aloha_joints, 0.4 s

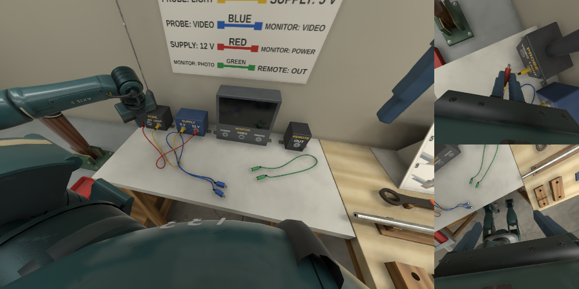R joints 148 38 -107 108 -41 98 -114, 323 -142 1207, 0 0 -100, 0 -100 0, 110. L joints 95 90 -97 116 -116 89 -87, 382 506 949, 17 39 -91, 92 -39 1, 11. Torso joints 372. Base. Head 26 46. Camera 102 36 1301, 62 31 -72, 44 -90 0
[1.658, 1.579, -1.688, 2.033, -2.022, 1.560, -1.511, 0.10, 2.587, 0.667, -1.865, 1.878, -0.724, 1.703, -1.994, 1.00, 0.372, 0.000, 0.000, 0.000, 0.459, 0.800]

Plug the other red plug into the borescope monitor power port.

[1.768, 1.436, -1.508, 2.147, -1.850, 1.777, -1.606, 0.00, 2.587, 0.667, -1.865, 1.878, -0.724, 1.703, -1.995, 1.00, 0.372, 0.000, 0.000, 0.000, 0.459, 0.800]
